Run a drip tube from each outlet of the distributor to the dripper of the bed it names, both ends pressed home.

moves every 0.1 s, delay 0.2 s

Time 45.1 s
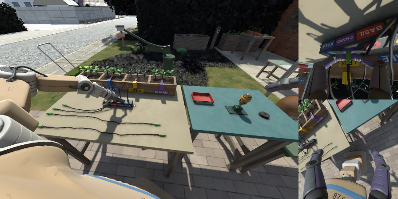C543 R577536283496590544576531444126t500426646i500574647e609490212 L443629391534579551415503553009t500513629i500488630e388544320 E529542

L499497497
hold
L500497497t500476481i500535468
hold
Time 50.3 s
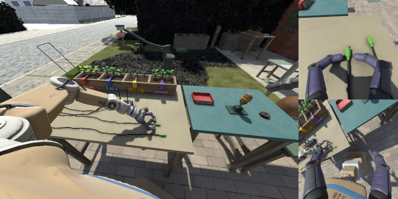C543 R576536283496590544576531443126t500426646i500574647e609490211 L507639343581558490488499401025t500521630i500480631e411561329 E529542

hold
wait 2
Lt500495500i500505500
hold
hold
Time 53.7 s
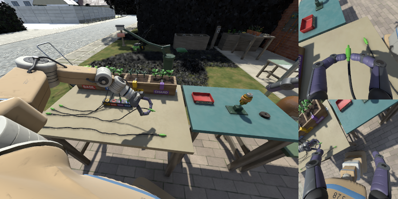C543 R576536283496590544576531443126t500426646i500574647e609490211 L494605351567574490457529415008t500513630i500488631e401535328 E529542

L462473522523521512500t500477482i500534469
L459478523523521512500
L459483524523520512500t500477481
L458488525523520512500i500534468
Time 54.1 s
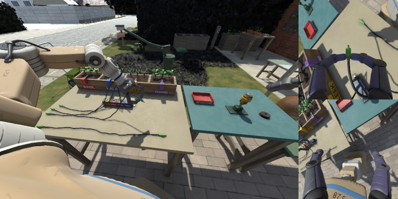C543 R576536283496590544576531443126t500426646i500574647e609490211 L480595360555583497433542439008t500513630i500488631e399526325 E529542

L457493525523520512500
L456498525523520511500
L456504525523520511500
L456509525524520512500
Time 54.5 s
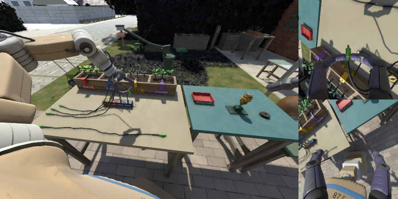C543 R576536283496590544576531443126t500426646i500574647e609490211 L462592370543590511414545476008t500513630i500488631e394524321 E529542

L459515523523520512500
L462521521523520511500
L465528519523519511500e480527487
L468534517524520511500
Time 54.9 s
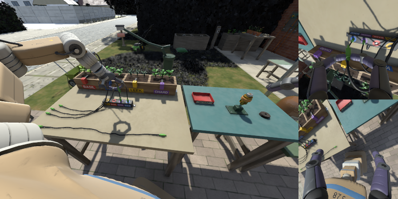C543 R576536283496590544576531444126t500426646i500574647e609490211 L445597381535589529407532516008t500513630i500488631e386530316 E529542

L473538514522518510500
L481539510518514508500
L487535505512510506500
L494524501506504503500
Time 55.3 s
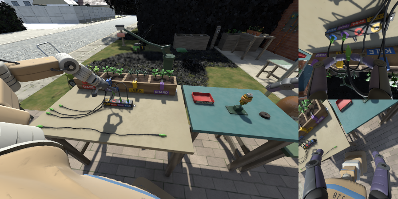C543 R576536283496590544577531444126t500426646i500574647e610490211 L432612389534582546413509548008t500513630i500488631e380540311 E529542

L497514500503501501500
L500505499t500479483i500533470
Lt500482486i500530476
Lt500485489i500526481
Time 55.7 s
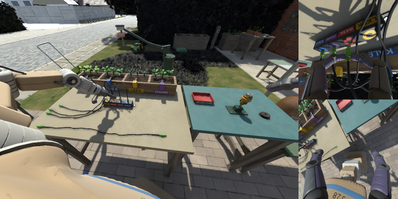C543 R576536283496590544576531443126t500426646i500574647e610490211 L429621391533579551415501553008t500513630i500488631e380542311 E529542

Lt500488492i500521486
Lt500489493i500519487
hold
hold
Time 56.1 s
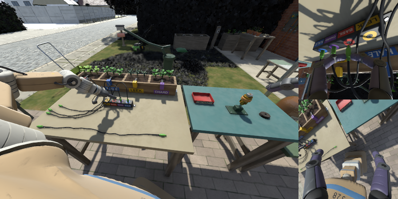C543 R576536283496590544576531443126t500426646i500574647e610490211 L430622391533579551415501553008t500513630i500488631e380542311 E529542

hold
hold
hold
hold
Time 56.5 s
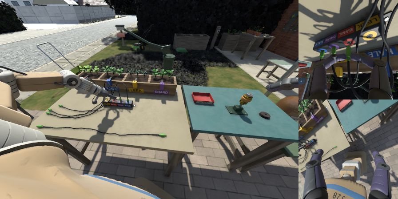C543 R576536283496590544576531443126t500426646i500574647e610490211 L430622391533579551415501553008t500513630i500488631e380542311 E529542

hold
hold
L500500499501500499500
L499502500
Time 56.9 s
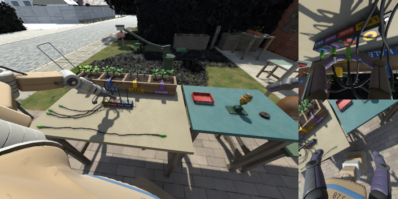C543 R576536283496590544576531443126t500426646i500574647e610490211 L430622391533579551415501553008t500513630i500488631e380542311 E529542

L499504500
L500504500
L500504499
L500504499
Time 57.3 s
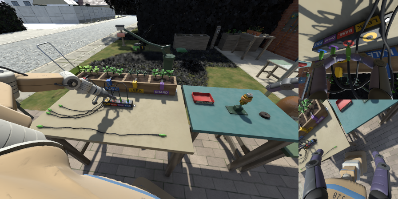C543 R576536283496590544576531443126t500426646i500574647e610490211 L430623391534579552415502553008t500513630i500488631e381542312 E529542

hold
L500501498t500487492i500521486
Lt500484490i500525483
Lt500482487i500527479
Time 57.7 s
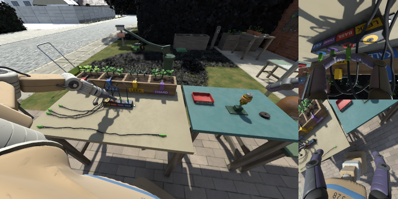C543 R576536283496590544576531443126t500426646i500574647e610490211 L429625391534578552415502553008t500513630i500488631e381542312 E529542

Lt500480486i500530476
Lt500478483i500533472
Lt500476481i500535468
L500502498
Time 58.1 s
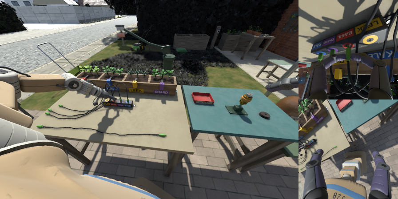C543 R576536283496590544576531443126t500426646i500574647e609490212 L429625391534578552415502553008t500513630i500488631e381542312 E529542

L500504498
L500506498
L500507498e503505501
L500507498e502506502
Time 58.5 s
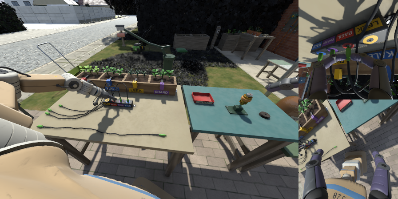C543 R576536283496590544576531443126t500426646i500574647e609490212 L429625392534578552415502553008t500513630i500488631e381542313 E529542

L500507497e502505502
L500508498
L500509498
L500510498
